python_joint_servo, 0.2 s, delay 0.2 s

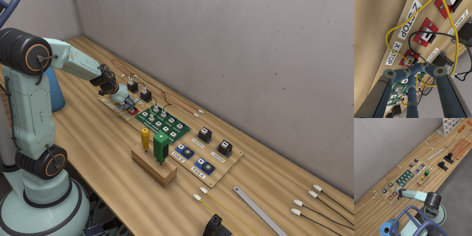R joints -19 -5 131 -40 21 52, 408 93 918, 47 -3 -88, 88 2 47, 4, tips 0 -3 144, 13 4 145, -12 4 145. Torso joints 153. Base. Camera -105 -660 1679, 55 48 -69, 68 -73 4
arm.servo_j([-0.327, -0.079, 2.283, -0.705, 0.364, 0.911])
arm.gripper.move(0.004)
arm.move_thumb(0.000, -0.003, 0.144)
arm.move_index(0.013, 0.004, 0.145)
arm.move_middle(-0.012, 0.004, 0.145)
torso.move(0.153)
base.move(0.000, 0.000, 0.000)

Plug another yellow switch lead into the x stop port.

arm.servo_j([-0.343, -0.050, 2.263, -0.713, 0.376, 0.931])
arm.gripper.move(0.000)
arm.move_thumb(0.000, 0.002, 0.142)
arm.move_index(-0.011, -0.001, 0.130)
arm.move_middle(0.010, -0.002, 0.131)
